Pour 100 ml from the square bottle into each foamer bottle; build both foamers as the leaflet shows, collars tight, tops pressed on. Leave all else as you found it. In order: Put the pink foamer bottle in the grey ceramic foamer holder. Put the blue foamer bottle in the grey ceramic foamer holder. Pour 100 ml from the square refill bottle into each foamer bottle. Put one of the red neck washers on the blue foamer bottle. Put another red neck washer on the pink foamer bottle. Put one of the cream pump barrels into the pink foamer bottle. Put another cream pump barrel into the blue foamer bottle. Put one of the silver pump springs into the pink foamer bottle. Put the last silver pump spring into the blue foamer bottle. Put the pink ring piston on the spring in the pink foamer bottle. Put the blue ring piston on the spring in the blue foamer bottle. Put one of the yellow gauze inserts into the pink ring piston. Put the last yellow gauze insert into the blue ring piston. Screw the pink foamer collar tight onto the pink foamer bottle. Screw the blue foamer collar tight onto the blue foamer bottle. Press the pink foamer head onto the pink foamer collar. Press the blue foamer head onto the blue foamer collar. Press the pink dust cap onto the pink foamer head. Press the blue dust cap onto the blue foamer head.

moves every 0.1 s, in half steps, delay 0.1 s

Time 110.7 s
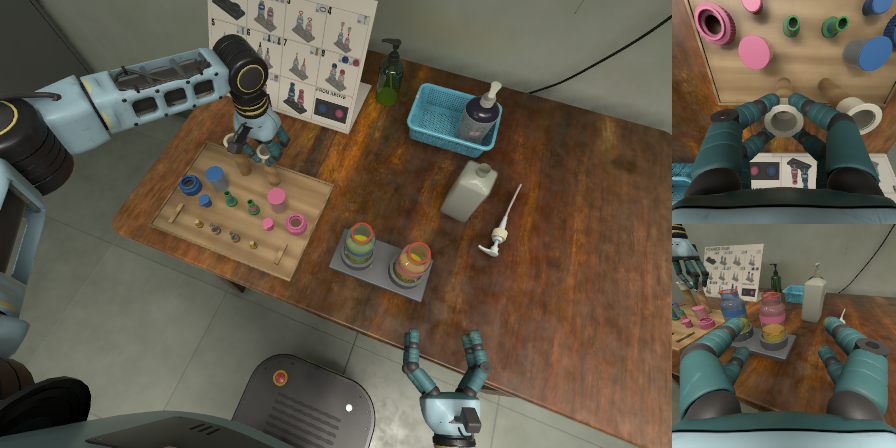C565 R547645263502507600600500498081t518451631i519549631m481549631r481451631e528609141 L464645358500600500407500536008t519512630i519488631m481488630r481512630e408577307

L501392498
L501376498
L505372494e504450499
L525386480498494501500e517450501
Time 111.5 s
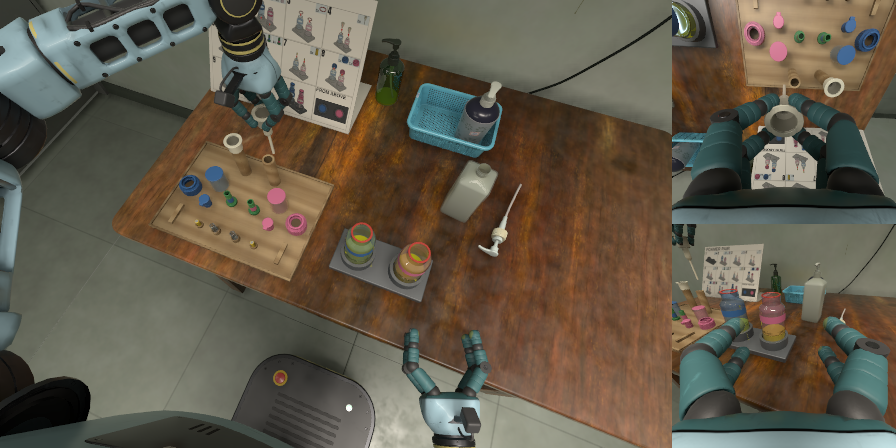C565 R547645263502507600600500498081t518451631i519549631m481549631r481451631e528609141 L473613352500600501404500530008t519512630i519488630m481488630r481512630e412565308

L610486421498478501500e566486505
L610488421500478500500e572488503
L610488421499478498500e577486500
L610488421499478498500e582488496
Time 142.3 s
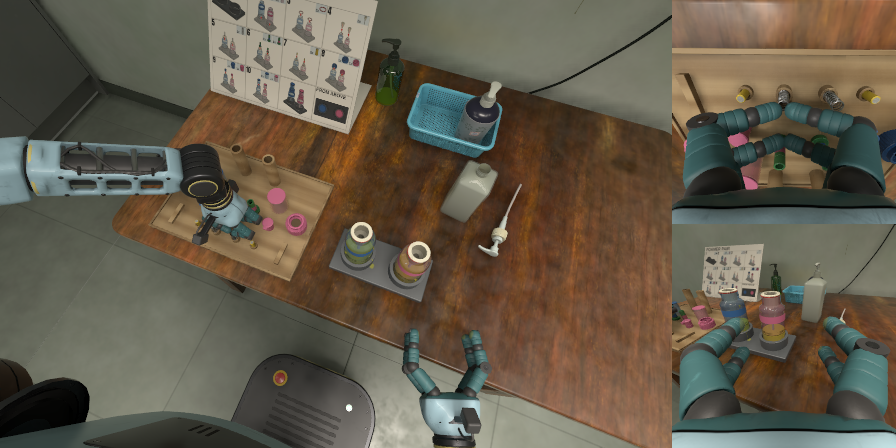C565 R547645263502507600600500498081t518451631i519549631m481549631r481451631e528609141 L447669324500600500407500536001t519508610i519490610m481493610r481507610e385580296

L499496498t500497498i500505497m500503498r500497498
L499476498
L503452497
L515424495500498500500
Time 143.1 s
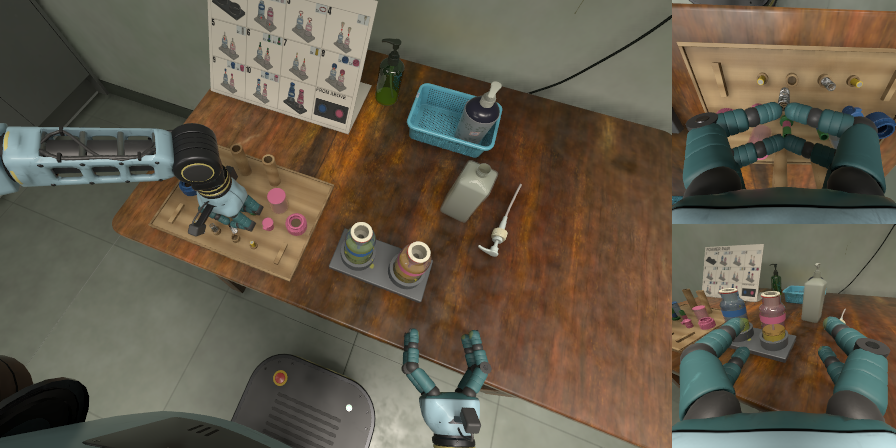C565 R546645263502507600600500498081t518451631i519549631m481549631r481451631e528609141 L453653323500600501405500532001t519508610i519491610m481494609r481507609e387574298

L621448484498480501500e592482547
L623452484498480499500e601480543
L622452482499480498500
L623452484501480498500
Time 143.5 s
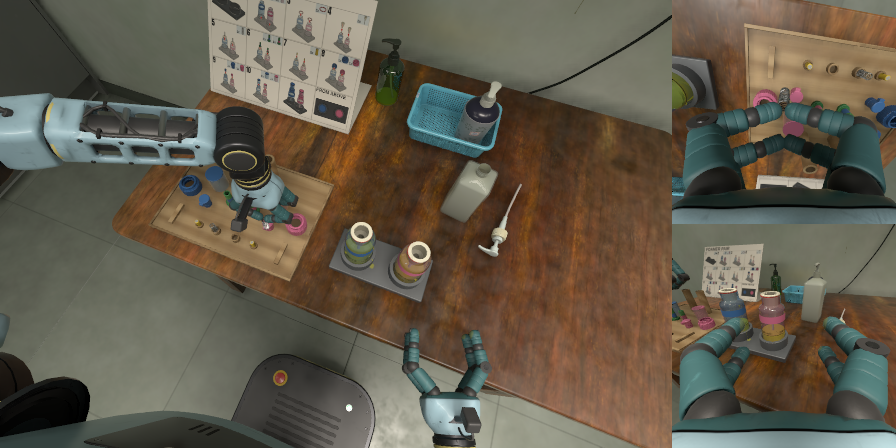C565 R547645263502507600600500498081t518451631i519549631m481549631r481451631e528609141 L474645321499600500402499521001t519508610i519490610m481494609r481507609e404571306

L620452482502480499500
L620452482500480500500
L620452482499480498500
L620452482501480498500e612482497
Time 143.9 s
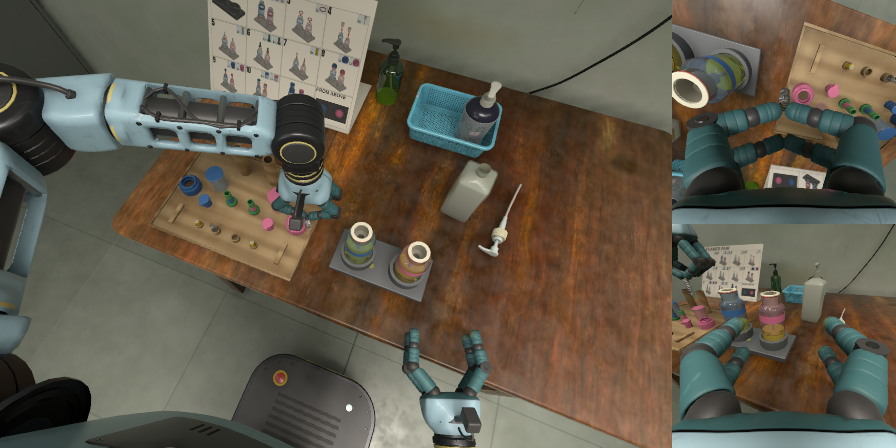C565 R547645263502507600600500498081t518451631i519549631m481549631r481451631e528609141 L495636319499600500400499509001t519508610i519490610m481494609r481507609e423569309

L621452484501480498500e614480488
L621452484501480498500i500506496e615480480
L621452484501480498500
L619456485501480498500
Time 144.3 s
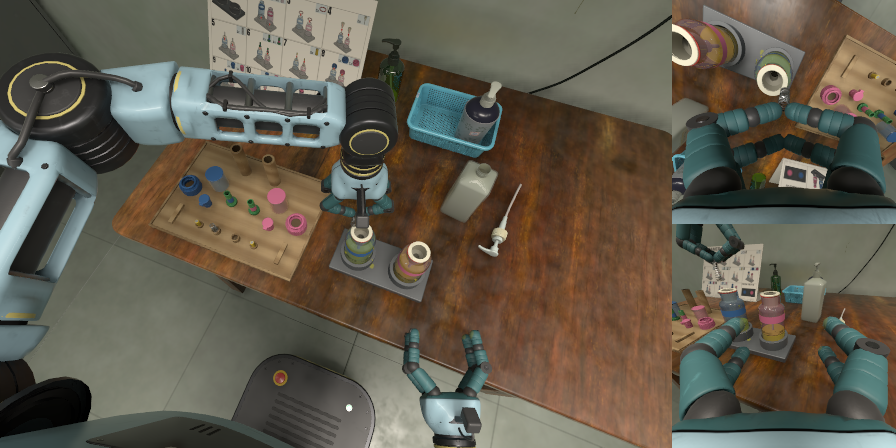C565 R547645263502507600600500498081t518451631i519549631m481549631r481451631e528609141 L516628316499600500400499497001t519508610i519491610m481494609r481507609e443566306

L614464484501482498500
L595492488501484498500
L570522491502488499500
L541546496
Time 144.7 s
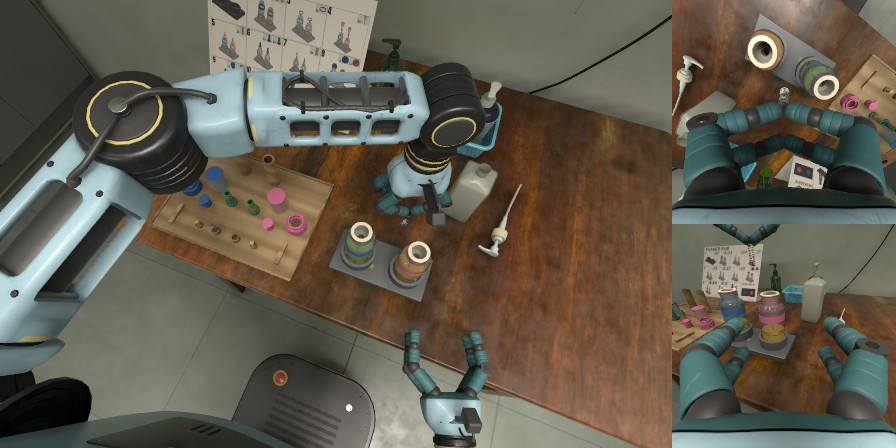C565 R547645263502507600600500498081t518451631i519549631m481549631r481451631e528609141 L534624314499600499401499486001t519508610i519491610m481494609r481507609e461567299

L516548499
L502536501503500497500
hold
hold
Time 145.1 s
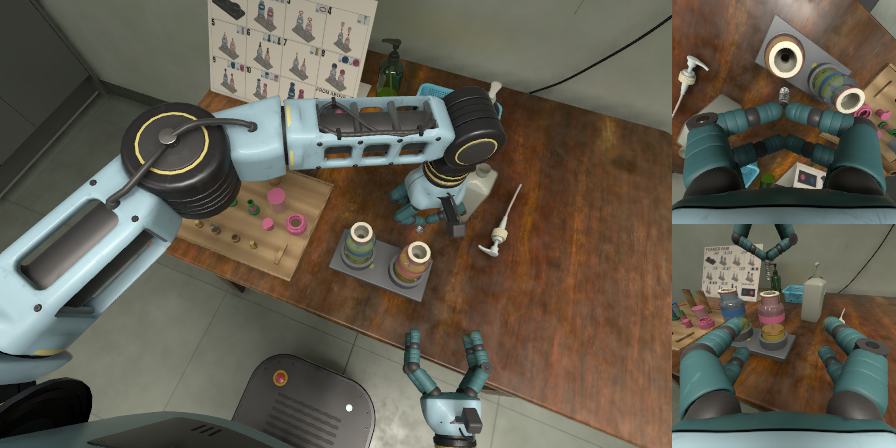C565 R547645263502507600600500498081t518451631i519549631m481549631r481451631e528609141 L538631314499600500401499484001t519508610i519491610m481494609r481507609e464571297

hold
hold
hold
hold
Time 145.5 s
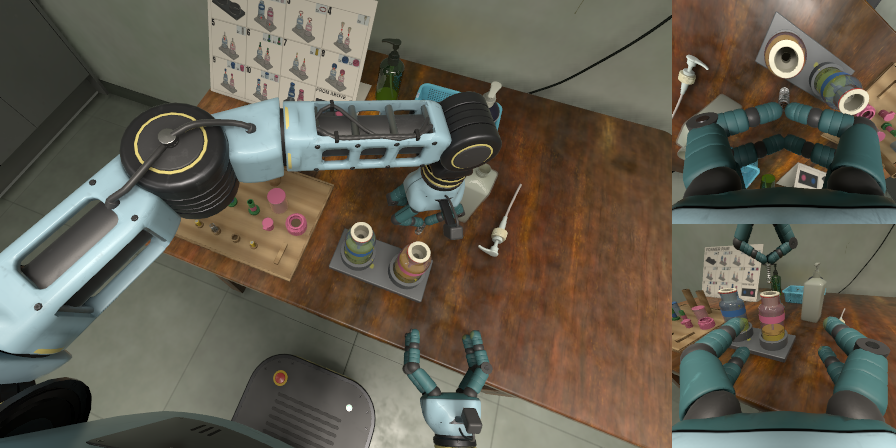C565 R547645263502507600600500498081t518451631i519549631m481549631r481451631e528609141 L538631314500600500401500484001t519508610i519491610m481494609r481507609e464571297

hold
hold
L496500499
L494500500
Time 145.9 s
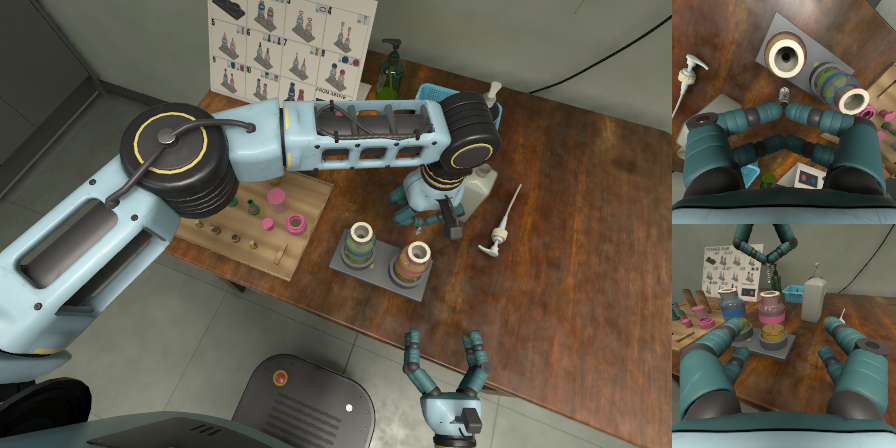C565 R547645263502507600600500498081t518451631i519549631m481549631r481451631e528609141 L538631314500600500401500484001t519508610i519491610m481494609r481507609e464571297

hold
L496498499
hold
hold
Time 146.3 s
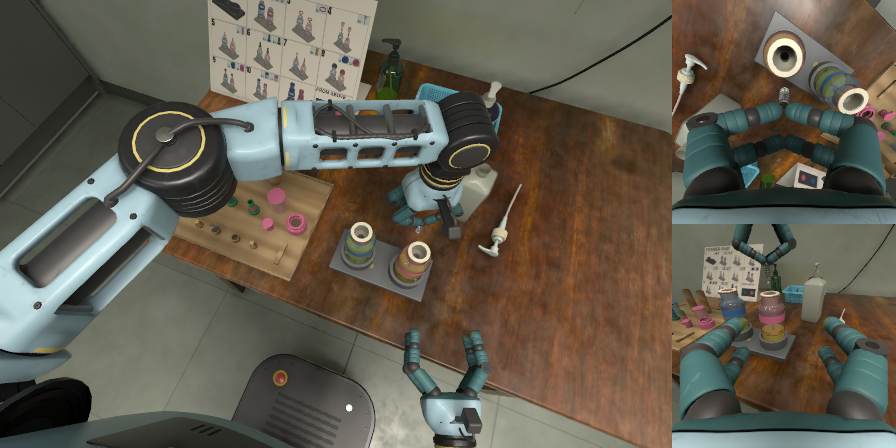C565 R547645263502507600600500498081t518451631i519549631m481549631r481451631e528609141 L538632314500600500401500484001t519508610i519491610m481494609r481507609e463571298

L501498481
L501498462502500499500e498488501
L502502451506500500500
L503508453511500501500
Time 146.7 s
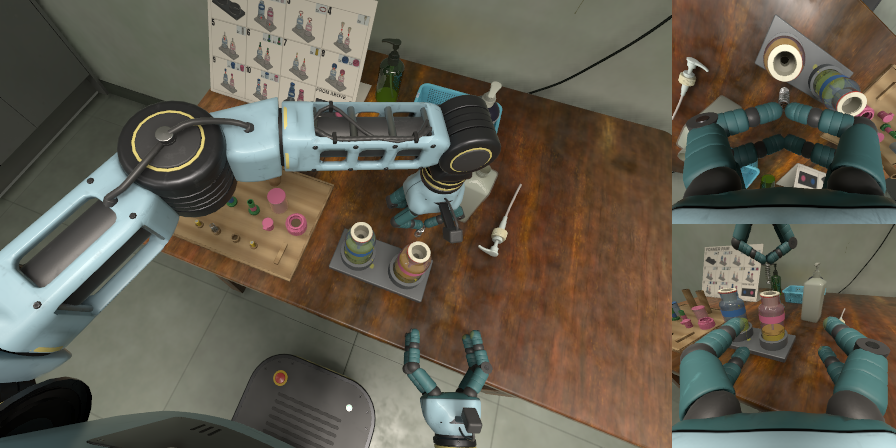C565 R547645263502507600600500498081t518451631i519549631m481549631r481451631e528609141 L538631310500600501401500484001t519508610i519491610m481494609r481507609e463569298

L502518464520500502500
L501530477528500504500
L500536485533500505500
L498536488533500505500
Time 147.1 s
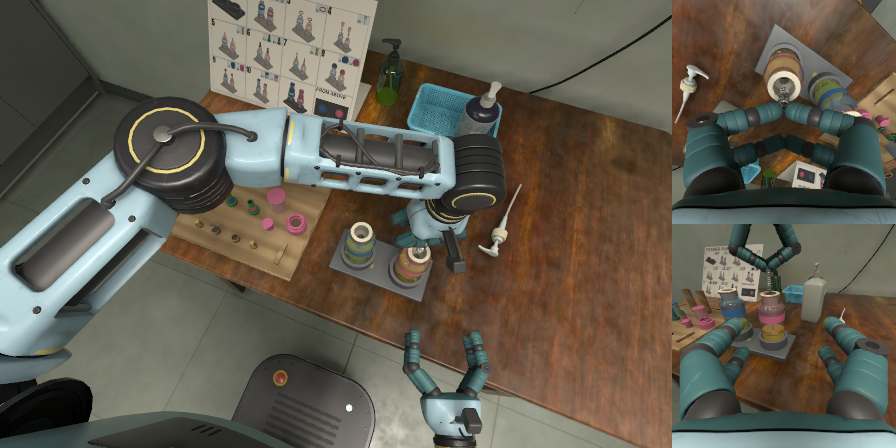C565 R547645263502507600600500498081t518451631i519549631m481549631r481451631e528609141 L539635305498599514401500484001t519508610i519491610m481494609r481507609e465568296

L500524492524500503500
hold
hold
hold
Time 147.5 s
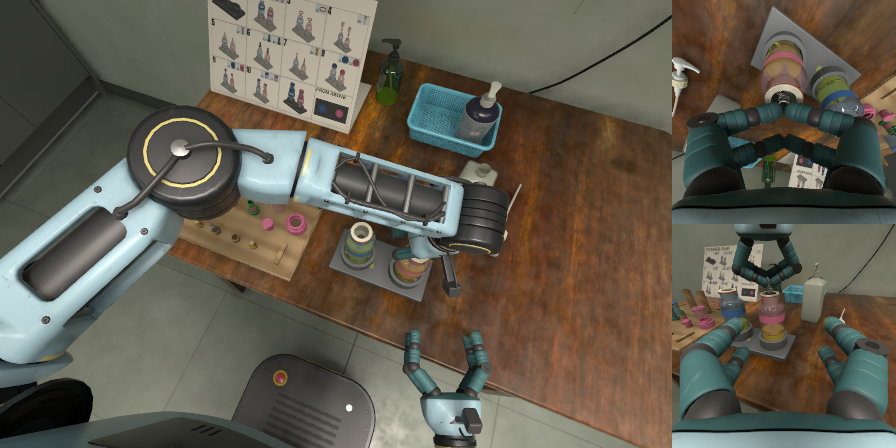C565 R547645263502507600600500498081t518451631i519549631m481549631r481451631e528609141 L539639304496596526401500484001t519508610i519491610m481494609r481507609e467568295

hold
L498502499
L498504499
L497506497
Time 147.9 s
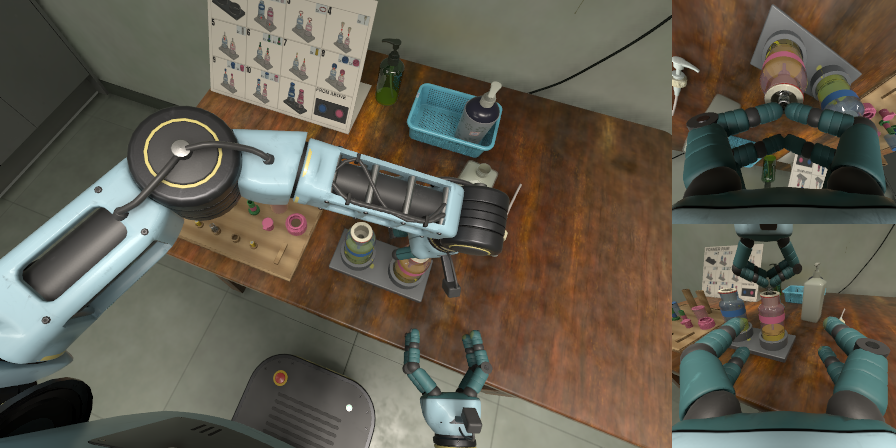C565 R547645263502507600600500498081t518451631i519549631m481549631r481451631e528609141 L539639304496596526401500484001t519508610i519491610m481494609r481507609e467569295

L497504497
L496502495
L496502495498500499500
L497502497496500499500
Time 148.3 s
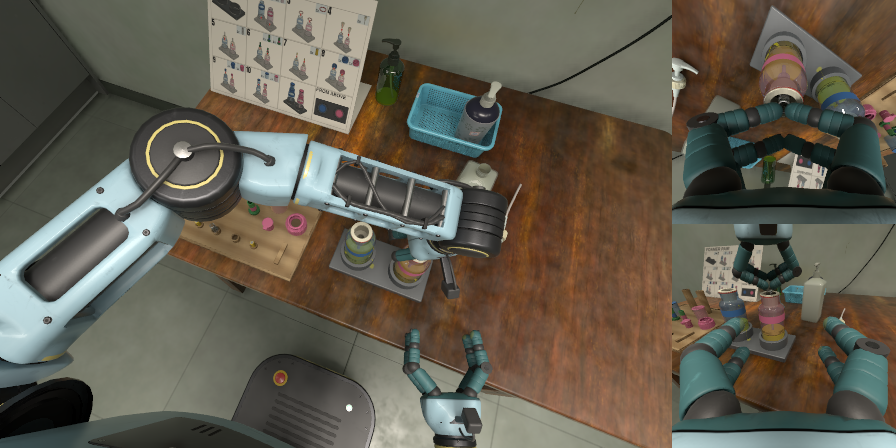C565 R547645263502507600600500498081t518451631i519549631m481549631r481451631e528609141 L539640304496596526401500484001t519508610i519491610m481494609r481507609e467569295

L498502499493500498500
L499502502489500497500
L497504503487500498500
L497504505484500496500
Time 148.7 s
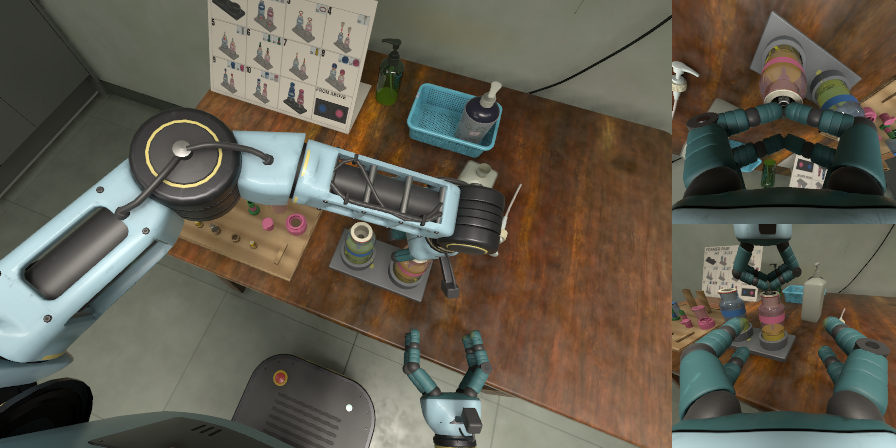C565 R547645263502507600600500498081t518451631i519549631m481549631r481451631e528609141 L539641304497598522401501484001t519508610i519491610m481494609r481507609e466570296

L497504505482500497500
L498504507480500496500
L496506507480500498500
L496506507482500497500
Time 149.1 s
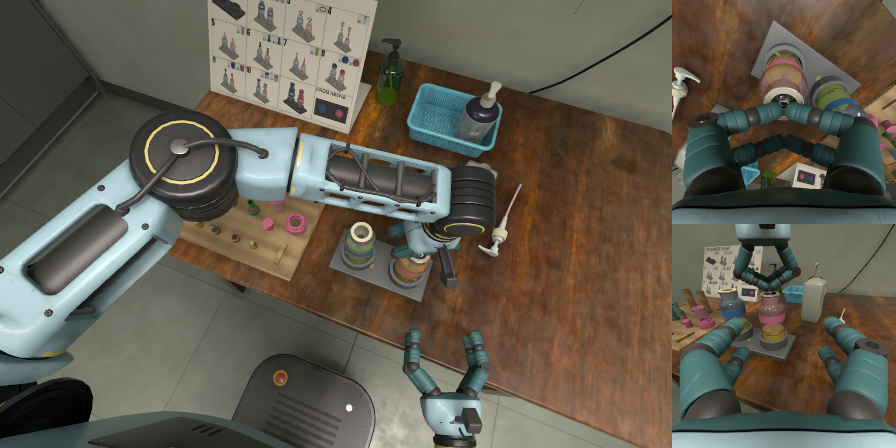C565 R547645263502507600600500498081t518451631i519549631m481549631r481451631e528609141 L539642305499599511401501484001t519508610i519491610m481494609r481507609e464573297

L495504506482500497500
L497502503
L496500501493500498500
hold
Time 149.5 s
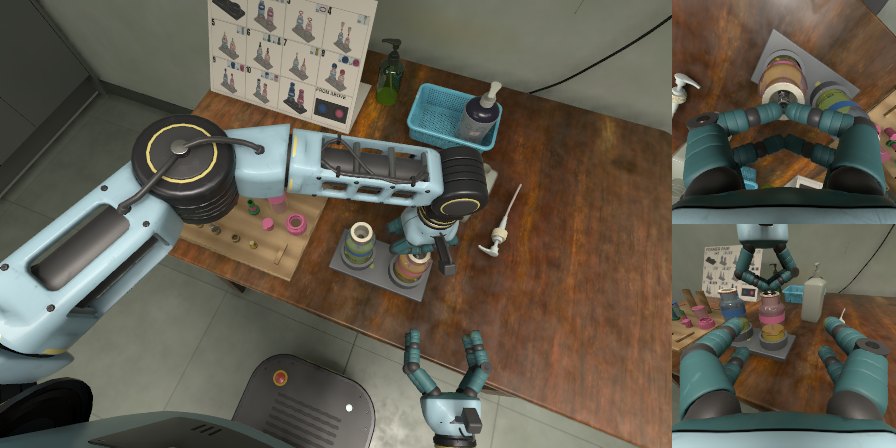C565 R547645263502507600600500498081t518451631i519549631m481549631r481451631e528609141 L539643306500600502401501484001t519508610i519491610m481494609r481507609e463575298

hold
hold
Lt500499499i500503497m500501499r500499499
Lt500500499i500500501m500501500r500501500
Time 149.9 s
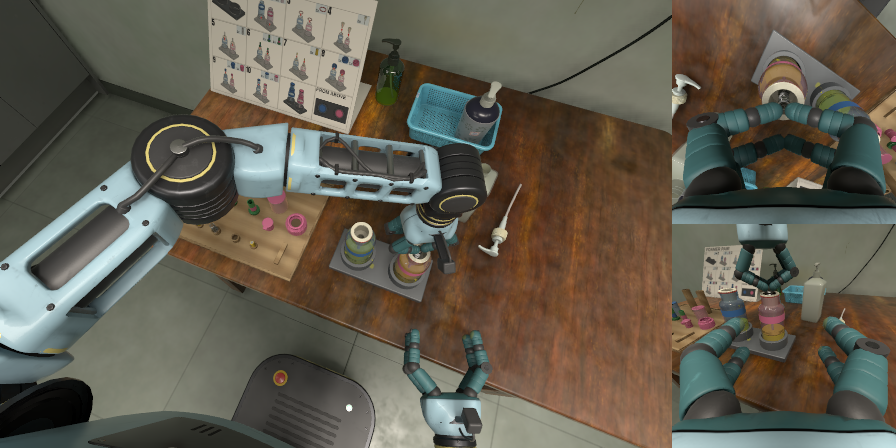C565 R547645263502507600600500498081t518451631i519549631m481549631r481451631e528609141 L539643306501600501401501484001t519508610i519491610m481494609r481507609e463575298

Lt500502500i500498500m500498500r500502500
Lt500504500i500495500m500495500r500504500
Lt500509500i500491500m500490500r500509500
Li500493499m500491500
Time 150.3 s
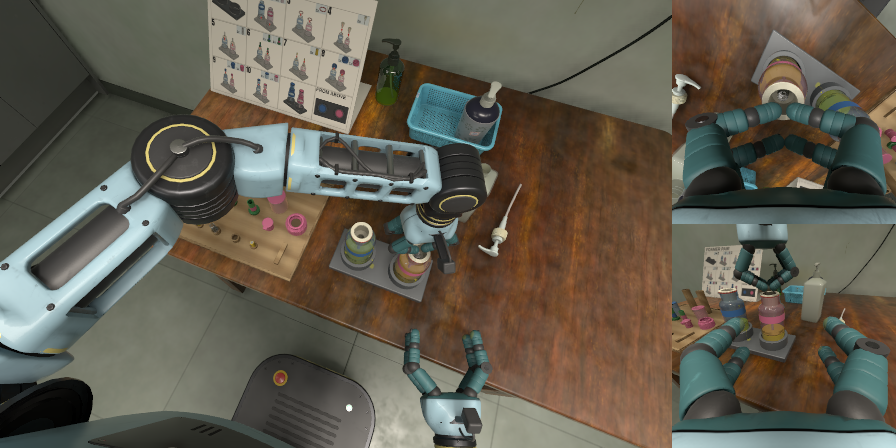C565 R547645263502507600600500498081t518451631i519549631m481549631r481451631e528609141 L539643306501600501401501484007t519511610i519488610m481491609r481510609e463575298

Lt500504499
Li500499499
L496486499
L492464500e493474504
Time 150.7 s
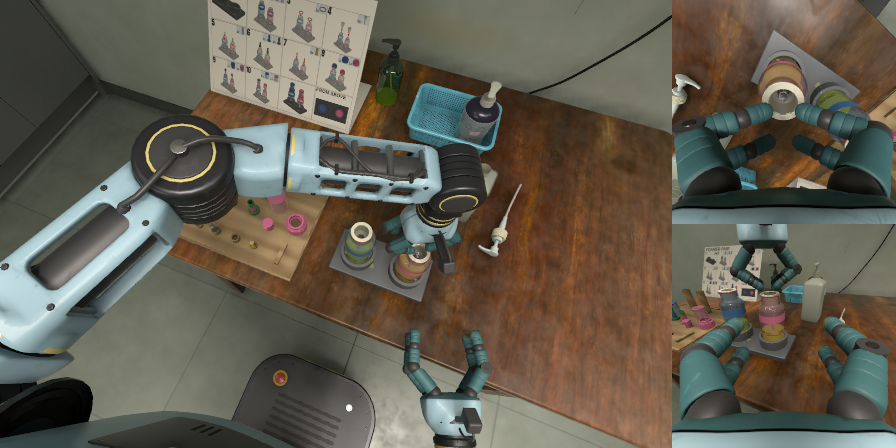C565 R547645263502507600600500498081t518451631i519549631m481549631r481451631e528609141 L539643306501600501401501484018t519517609i519483609m481484609r481517609e463575298

L468456505500504500500t500501500m500499500r500501500
L431466515500510500500
L396488523500516500500i500499500m500499500
L375504528498518501500
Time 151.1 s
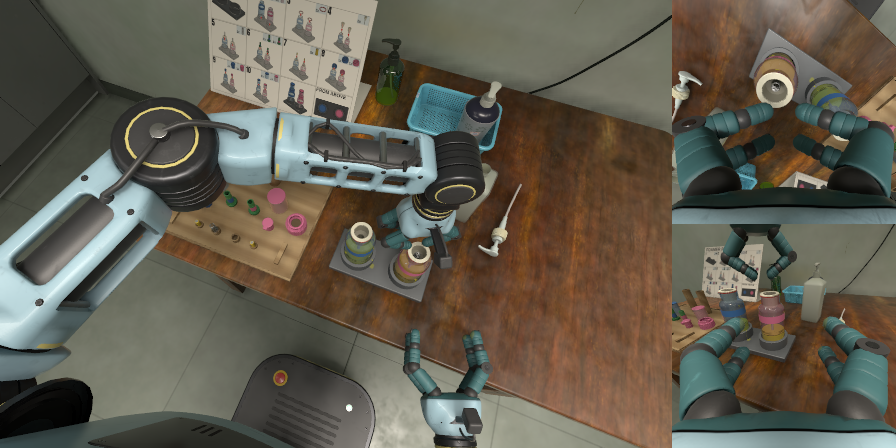C565 R547645263502507600600500498081t518451631i519549631m481549631r481451631e528609141 L533637307501600502401501487018t519518609i519483609m481483609r481518609e454570303

L368514527499520502500t500501500m500499500r500501500e383492540
L368518527499518502500i500499500e382496530
L368520527499520502500i500499500m500499500r500501500e381494520
L366522528499518502500
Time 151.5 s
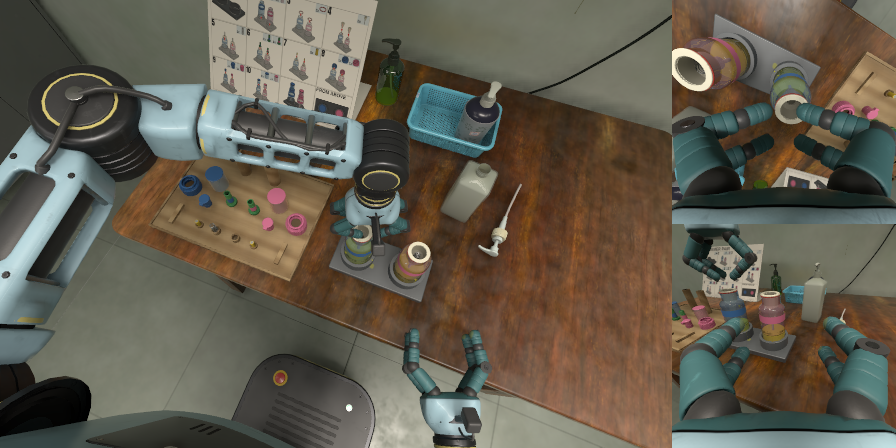C565 R547645263502507600600500498081t518451631i519549631m481549631r481451631e528609141 L511639312501600502400501498020t519519609i519482609m481482609r481518609e432569309

L366522528497520503500t500501500i500499500m500499500r500501500
L366522528499518502500
L368520527499518502500i500499500m500499500r500501500
L368520527499518502500e384506475
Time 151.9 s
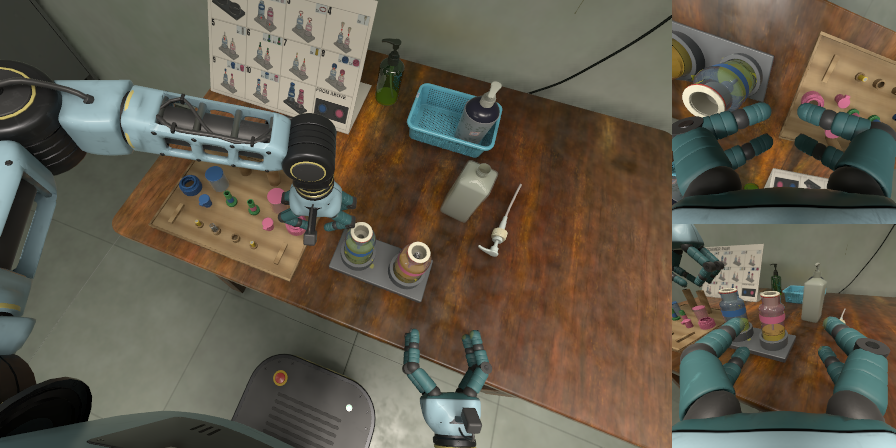C565 R547645263502507600600500498081t518451631i519549631m481549631r481451631e528609141 L489643317501600501400501510022t519520609i519481609m481481609r481519609e411570308

L368522527499520502500t500501500i500499500m500499500r500501500e390504467
L368522527499520502500e394504459
L368522527499520502500t500501500i500499500m500499500r500501500e400506453
L368520527499518502500
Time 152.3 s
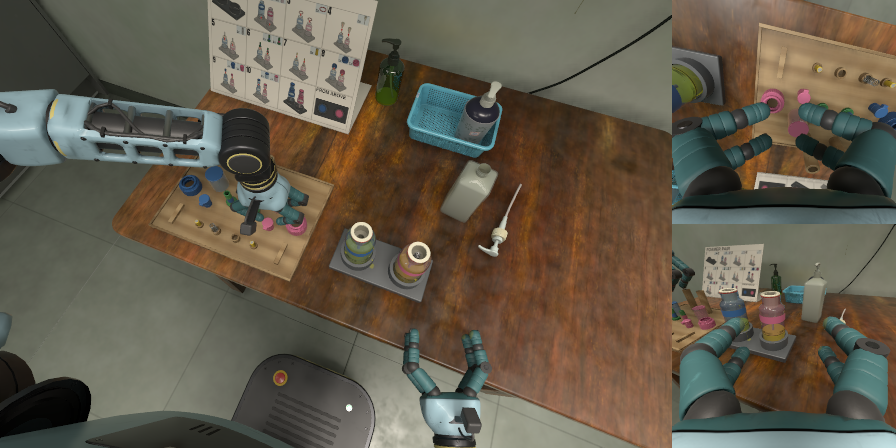C565 R547645263502507600600500498081t518451631i519549631m481549631r481451631e528609141 L466646322501600501402501521024t519520609i519480609m481480609r481520609e392571301

L371522529499518502500t500501500i500499500m500499500r500501500
L373526528501518502500
L390536523501516502500
L415552515501512502500
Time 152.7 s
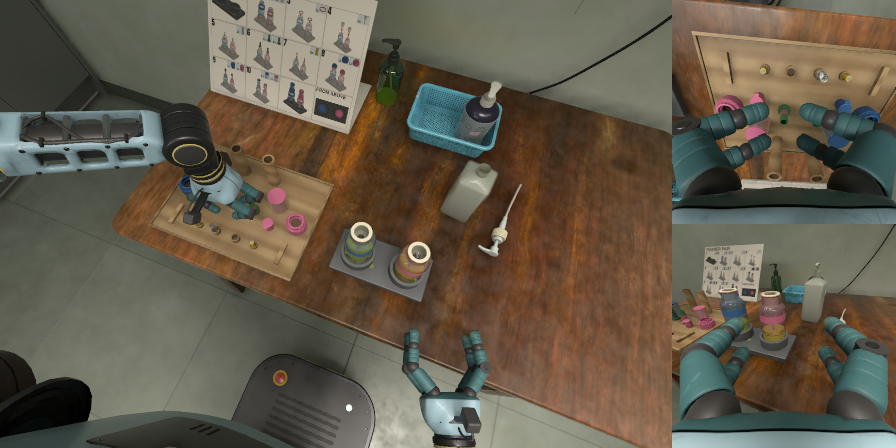C565 R546645263502507600600500498081t518451631i519549631m481549631r481451631e529609141 L445650327501600500405501531026t519521609i519479609m481479609r481521609e378573291

L447560510501508502500
L474560504
L490546503
L498528499501500502500
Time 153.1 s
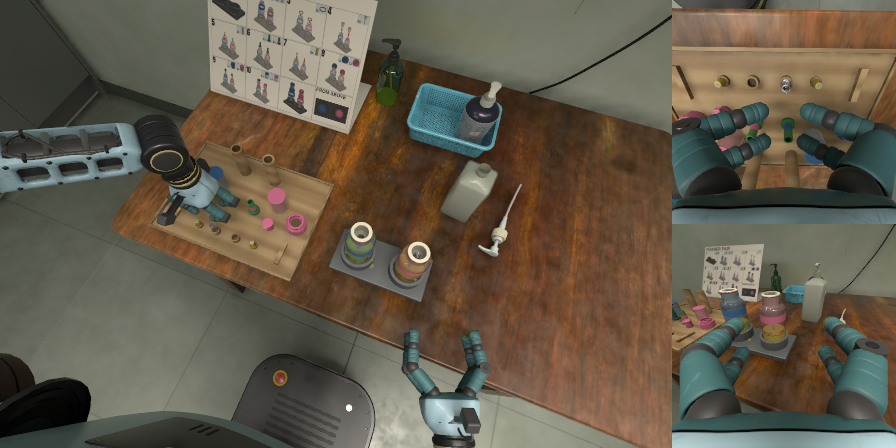C565 R546645263502507600600500498081t518451631i519549631m481549631r481451631e528609141 L435660328501600500407501536026t519521609i519479609m481479609r481521609e376576290

hold
hold
hold
hold
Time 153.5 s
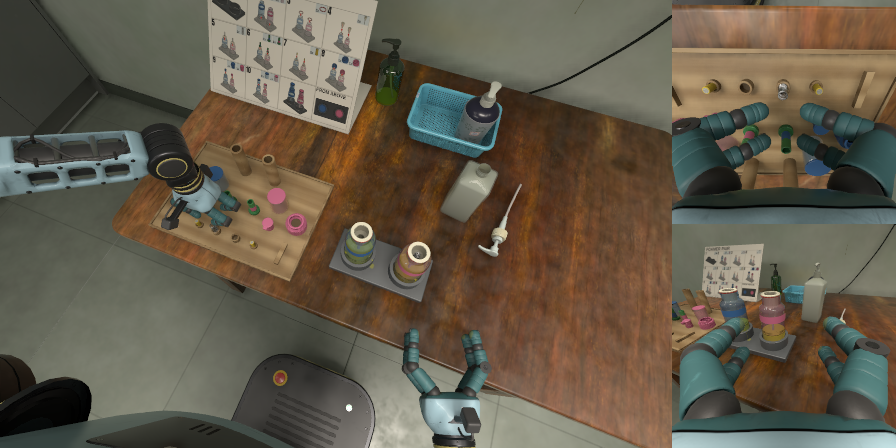C565 R546645263502507600600500498081t518451631i519549631m481549631r481451631e528609141 L435663328500600500407500536026t519521609i519479609m481479609r481521609e377577290

hold
hold
hold
L501498498
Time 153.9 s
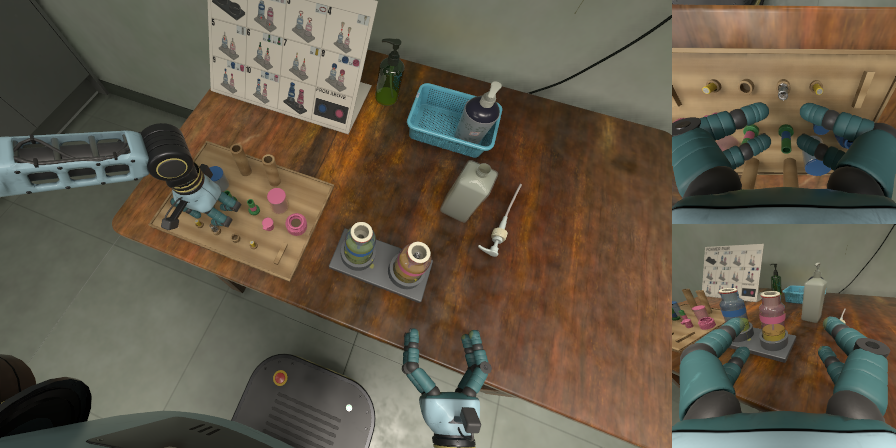C565 R546645263502507600600500498081t518451631i519549631m481549631r481451631e528609141 L435663328500600500407500536026t519521609i519479609m481479609r481521609e377577290

L504498499
hold
L504498499
hold
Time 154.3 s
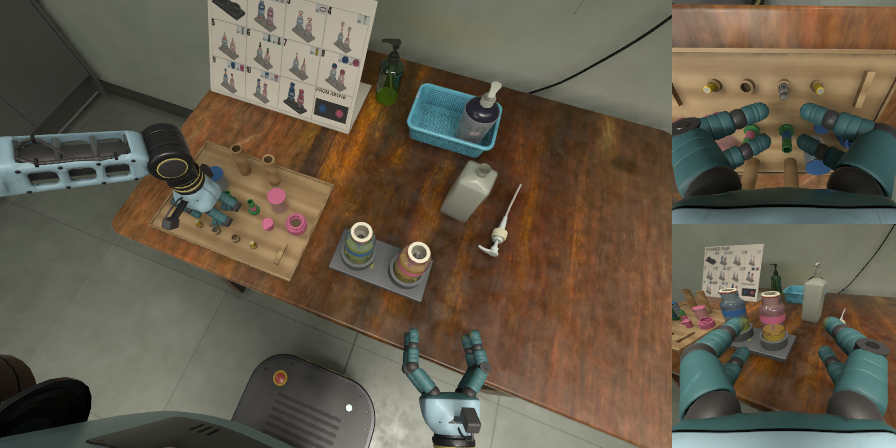C565 R546645263502507600600500498081t518451631i519549631m481549631r481451631e528609141 L435663328500600500407500536026t519521609i519479609m481479609r481521609e377577290

hold
L501514498t500498499i500503499m500503499r500497499e506494506
L501526498i500504498m500504498r500496498e509500508
L502538499t500499500i500502499m500502499r500498499
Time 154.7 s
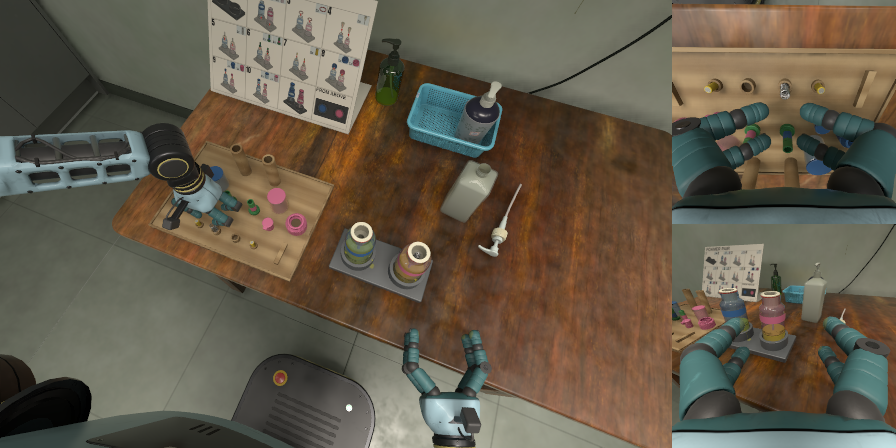C565 R546645263502507600600500498081t518451631i519549631m481549631r481451631e528609141 L436664328500600500407500536024t519521609i519480609m481480609r481520609e378576291

L502536499t500498499i500503498m500503498r500497498
L500526500t500499500i500501500m500501500r500499500
Lt500498499i500503499m500503499r500497499
L499502498t500500501i500499502m500499502r500501502
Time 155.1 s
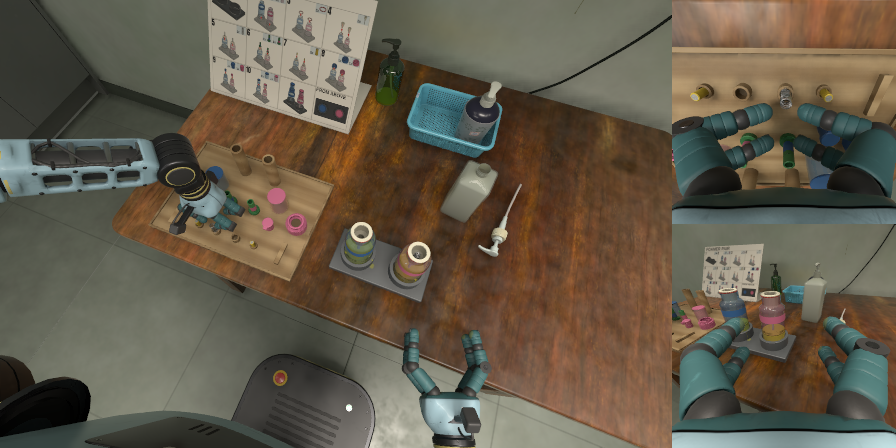C565 R546645263502507600600500498081t518451631i519549631m481549631r481451631e528609141 L436669329500600500407500536020t519519608i519483608m481483608r481517608e379578292

Lt500496501i500504501m500504501r500496501
hold
Lt500495500i500505500m500504500r500495500
Lt500495500i500505500m500505500r500495500
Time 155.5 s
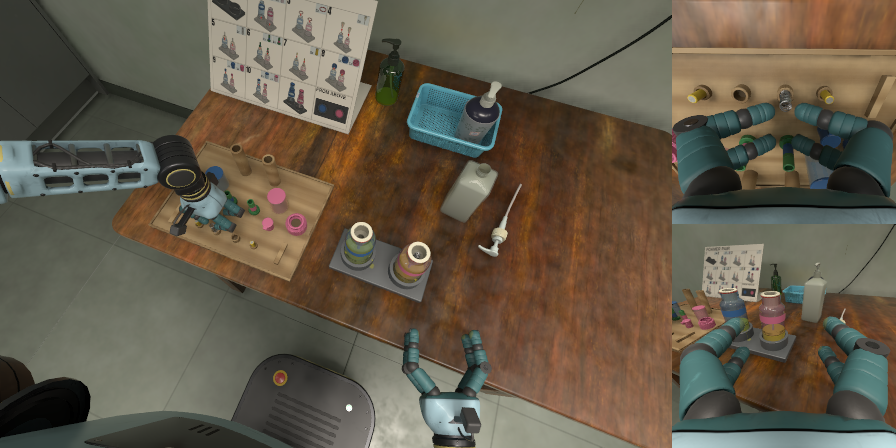C565 R546645263502507600600500498081t518451631i519549631m481549631r481451631e528609141 L436670328500600500407500536013t519515609i519486609m481486609r481514609e379578292

Lt500495500i500505500r500495500
Lt500495500i500505500m500504500r500495500
Lt500495500i500505500m500505500r500495500
Lt500495500i500505500r500495500
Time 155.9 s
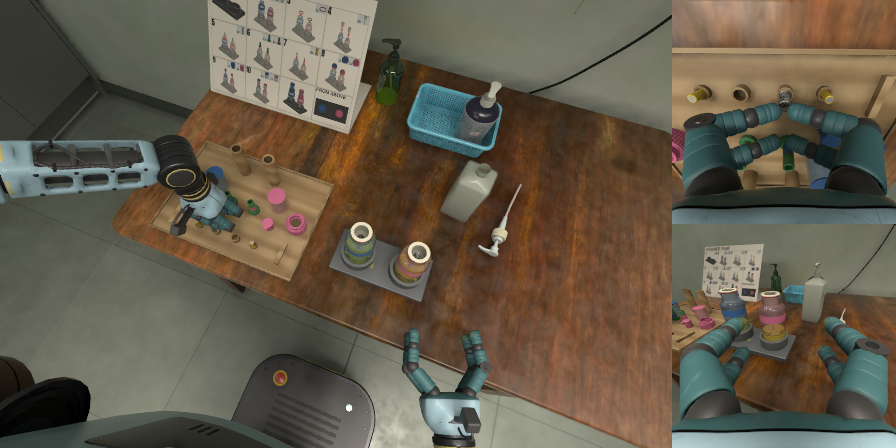C565 R546645263502507600600500498081t518451631i519549631m481549631r481451631e528609141 L436670328500600500407500536002t519509609i519491609m481490609r481509609e379578292

Lt500501500i500499500m500505501
Lt500498498i500503498m500501499r500499499
L501498498i500504496m500502497r500498497
L501476498i500504497m500501497r500498497
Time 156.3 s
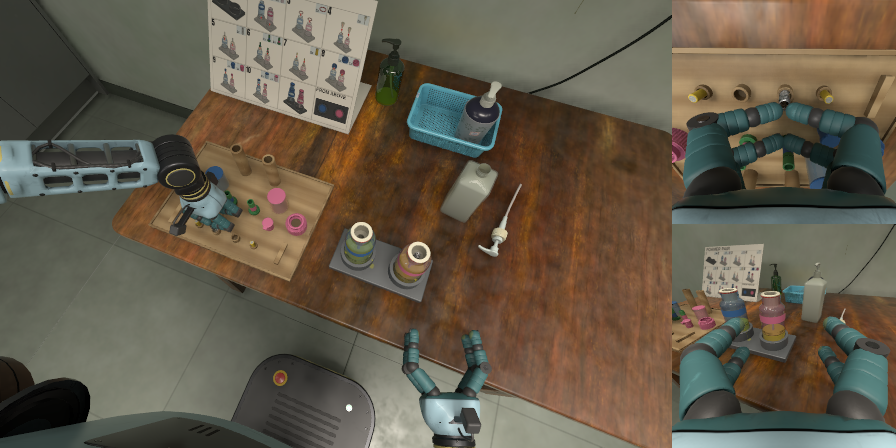C565 R546645263502507600600500498081t518451631i519549631m481549631r481451631e528609141 L436669328500600500407500536002t519509609i519491609m481493609r481507609e379578292

L506450498t500497498m500502498
L530426497500494500500r500498499
L561418494500488500500
L595424490500482500500
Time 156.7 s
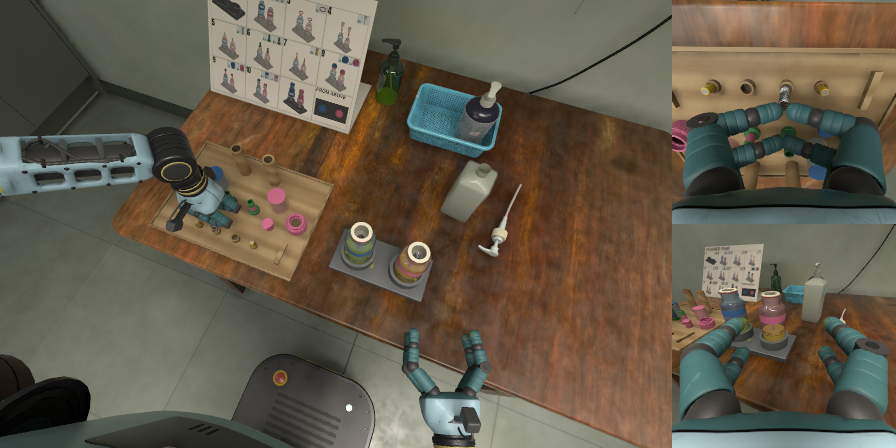C565 R546645263502507600600500498081t518451631i519549631m481549631r481451631e528609141 L438661328500600500406500534001t519509609i519491609m481493608r481506608e379575292

L614436490500478500500e568478551
L626444489500476500500e584476556
L631448490500474500500e598474556
L630448488500474500500
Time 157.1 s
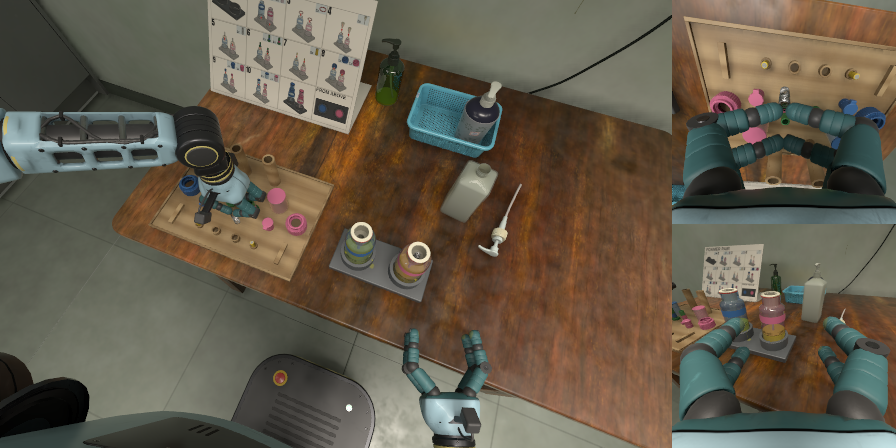C565 R547645263502507600600500498081t518451631i519549631m481549631r481451631e528609141 L460649327500600500402499520001t519509609i519491609m481493608r481506608e392571301

L630448488499474498500
L630446488499476498500
L628448488499476498500
L628448486499476498500e612482518
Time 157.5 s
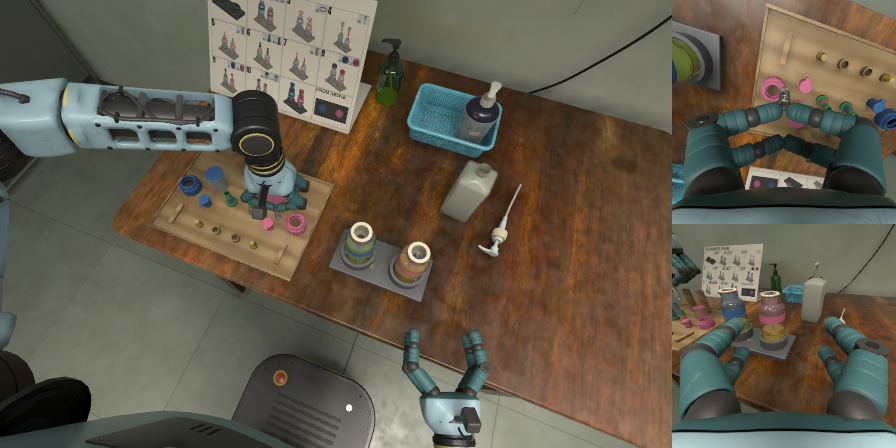C565 R547645263502507600600500498081t518451631i519549631m481549631r481451631e528609141 L480641326499600500400499507001t519509609i519491609m481493608r481506608e410569308

L628450486501474498500e614478509
L624450488501476498500
L616456490502478499500
L591474491502482499500
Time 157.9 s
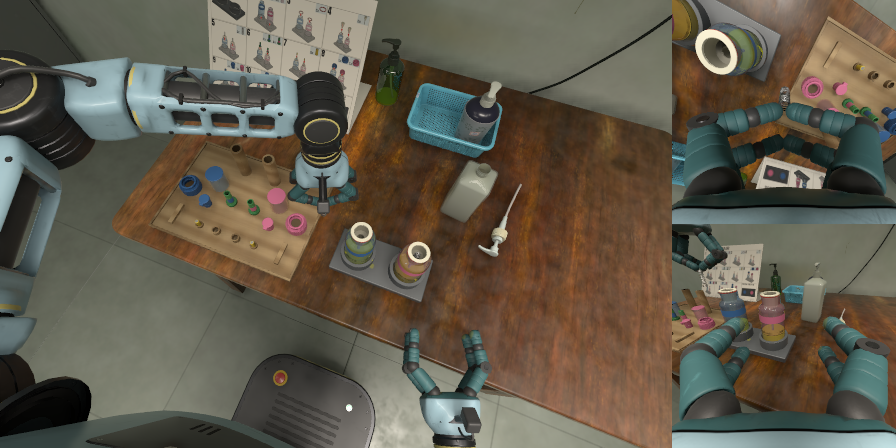C565 R547645263502507600600500498081t518451631i519549631m481549631r481451631e528609141 L501633324500600499400499492001t519509609i519491609m481493608r481506608e430566309

L563494493501488498500
L532506496501492498500
hold
hold
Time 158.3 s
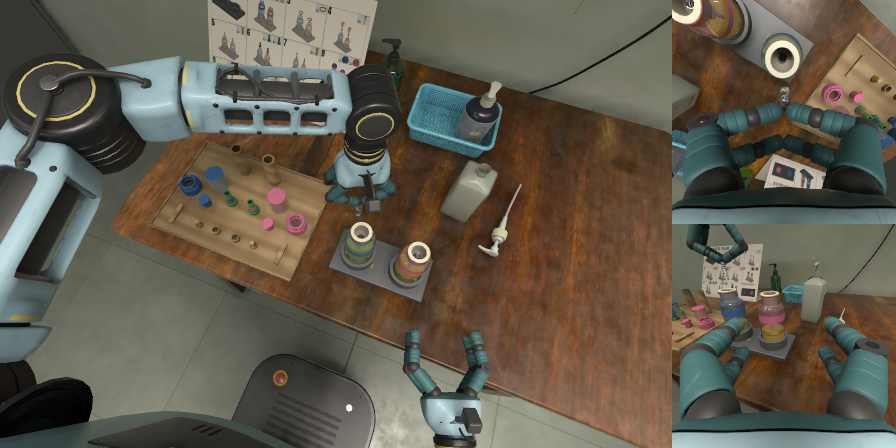C565 R547645263502507600600500498081t518451631i519549631m481549631r481451631e528609141 L512631323500600500401500484001t519509609i519491609m481493608r481506608e438566308

hold
hold
hold
hold
